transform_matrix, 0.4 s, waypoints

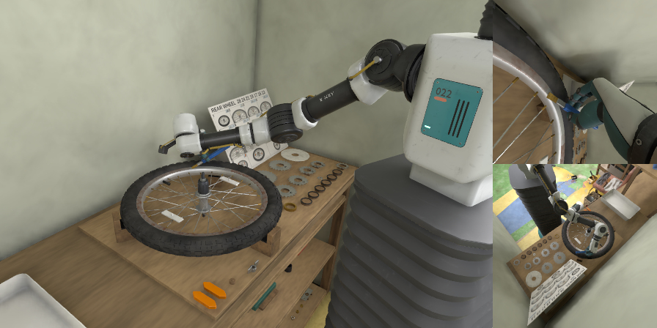R 214 -733 918, -56 8 -82, -15 -99 0, 8, tips 15 33 124, 25 56 125, 7 57 125, -10 43 56, -22 42 51. Base. Camera 706 316 1477, -48 -75 -45, -85 52 4
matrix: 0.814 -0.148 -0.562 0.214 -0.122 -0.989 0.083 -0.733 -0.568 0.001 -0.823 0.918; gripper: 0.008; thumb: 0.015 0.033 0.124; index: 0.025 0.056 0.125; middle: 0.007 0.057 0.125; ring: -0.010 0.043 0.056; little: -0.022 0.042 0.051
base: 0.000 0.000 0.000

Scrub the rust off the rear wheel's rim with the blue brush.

matrix: 0.784 -0.280 -0.555 0.190 -0.229 -0.960 0.162 -0.718 -0.578 0.000 -0.816 0.934; gripper: 0.000; thumb: 0.017 0.055 0.116; index: 0.022 0.045 0.121; middle: 0.006 0.046 0.120; little: -0.021 0.041 0.052
